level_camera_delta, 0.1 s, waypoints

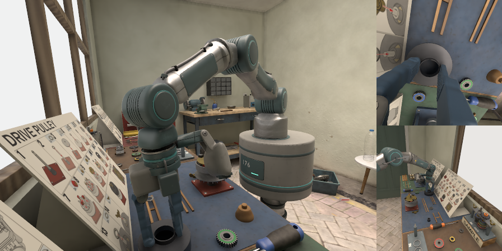R -41 262 330, 10 99 4, 93 -11 36, 43. Base. Camera 300, -1 16 99, 100 5 0

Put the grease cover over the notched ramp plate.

R501501500500500500490 B500499500
